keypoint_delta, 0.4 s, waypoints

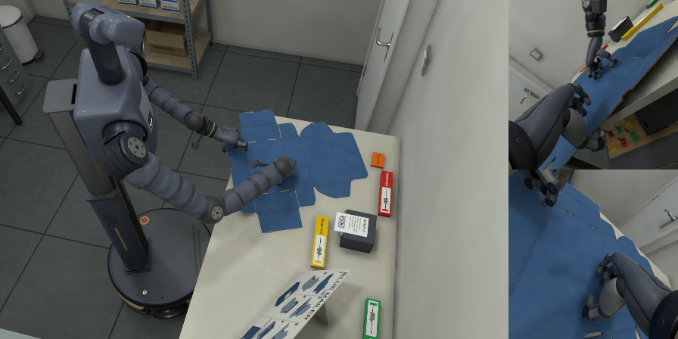R 119 1438 1013, 2 100 1, 20 -1 98, 28, tips 16 17 107, 16 76 107, 6 44 75, -10 40 66, -21 39 59. L -55 1415 1112, 38 93 -2, -91 37 19, 30, tips 15 -15 108, 16 -76 107, 6 -44 74, -10 -40 66, -21 -39 59. Base. Camera 1437, 1 81 59, 100 -1 0

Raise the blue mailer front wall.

R497520497494499492498500507t507495501i498507503m500500500l500500500 L579461463441503503439529504t501498497i500500500m500500499r499500500l500500500 B500500500
